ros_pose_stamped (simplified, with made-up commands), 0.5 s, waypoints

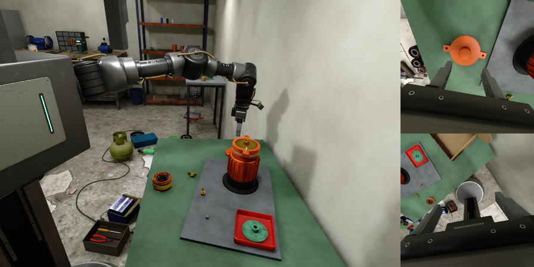R 452 -63 1354, 0 0 -100, 0 -100 0, 110. L 467 731 917, 0 0 -100, 16 -99 0, 60. Base. Camera 647 -216 1372, -33 83 -45, 92 39 4
right_pose: {position: {x: 0.4521, y: -0.0628, z: 1.3543}, orientation: {x: 1.000, y: 0.000, z: 0.000, w: 0.000}}
right_gripper: {position: 0.1100}
left_pose: {position: {x: 0.4672, y: 0.7307, z: 0.9165}, orientation: {x: 0.997, y: 0.082, z: -0.002, w: 0.001}}
left_gripper: {position: 0.0603}
base: {forward: 0.0000, left: 0.0000, turn_left: 0.000}

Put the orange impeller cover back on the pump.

right_pose: {position: {x: 0.4523, y: -0.0638, z: 1.3541}, orientation: {x: 1.000, y: 0.000, z: 0.000, w: 0.000}}
left_pose: {position: {x: 0.4648, y: 0.7375, z: 0.8040}, orientation: {x: 0.995, y: 0.095, z: -0.001, w: -0.002}}
